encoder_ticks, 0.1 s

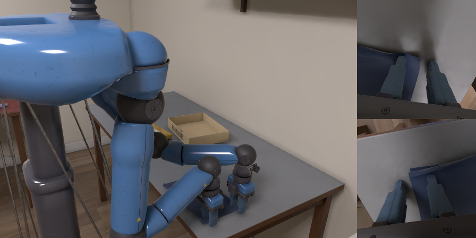R joints -9 -15 127 3 -106 10, 349 -164 815, 10 6 -99, 0 100 6, 34. L joints -45 36 61 -2 -99 -135, 478 -166 815, 0 5 -100, 0 -100 -5, 34. Torso joints 646. Base. Camera -208 -846 1553, 49 78 -38, 85 -53 1
1948,1878,3497,2077,841,2163,34,1540,2454,2744,2024,921,507,34,646,0,0,2048

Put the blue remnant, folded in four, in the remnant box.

1950,1877,3492,2079,846,2161,34,1540,2455,2738,2024,925,507,34,645,0,0,2048
